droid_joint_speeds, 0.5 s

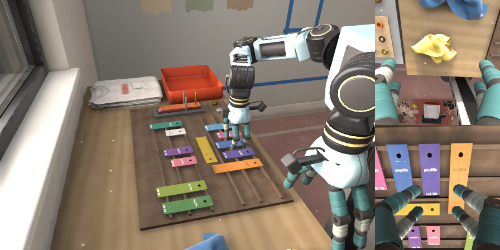R joints 62 56 -71 127 74 -95 -20, 372 -181 899, 0 -1 -100, 4 100 -1, 44, tips 19 -30 131, 19 30 131, -19 30 131, -19 -30 131. L joints 99 64 -78 113 -79 106 -38, 418 260 1071, 0 0 -100, 0 -100 0, 112, tips 19 66 131, 19 -66 131, -19 -66 131, -19 66 131. Torso joints 688. Base. Camera 704 509 1434, -20 -82 -54, -97 25 -1

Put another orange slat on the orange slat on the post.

[-0.13, -0.20, -0.15, -0.11, -0.24, 0.09, 0.11, 0.60, 0.000, 0.000, 0.000, 0.000, 0.000, 0.000, 0.000, 0.000, 0.000, 0.000, 0.000, 0.000, 0.00, 0.00, 0.00, 0.00, 0.00, 0.00, 0.00, 0.00, 0.000, 0.000, 0.000, 0.000, 0.000, 0.000, 0.000, 0.000, 0.000, 0.000, 0.000, 0.000, 0.000, 0.000, 0.000, 0.000]
